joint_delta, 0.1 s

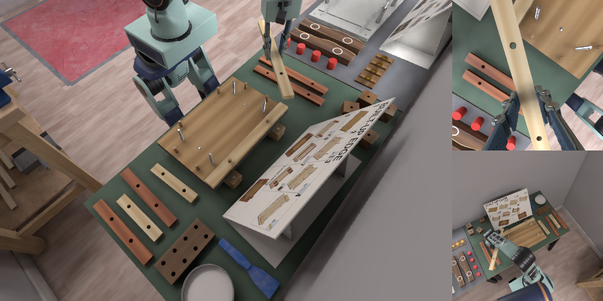R joints -21 10 -4 121 1 48 57, 396 117 166, 1 1 -100, -65 -76 -1, 31. Torso joints 389. Base. Camera 734 -465 706, -35 34 -87, 75 66 -5

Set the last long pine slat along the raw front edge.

R533460465548495497525469 B500500500
